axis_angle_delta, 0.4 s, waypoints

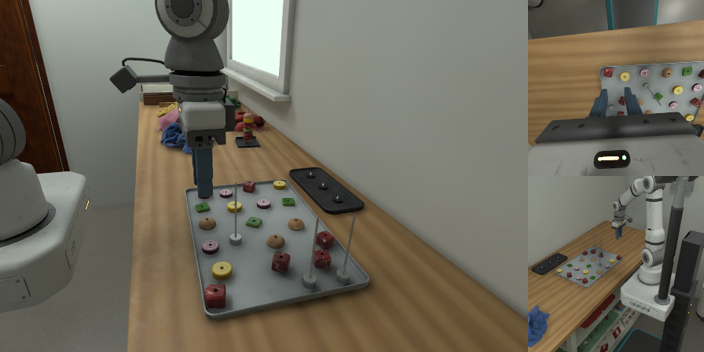R 390 -166 211, 0 -1 -100, 0 100 -1, 30. Base. Camera 334 -575 412, 31 85 -42, 94 -33 4

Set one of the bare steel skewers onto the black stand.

position: 8.0 12.4 -0.3; rotation: 0.88 -0.44 0.18 0.4
base: 0.0 0.0 0.0
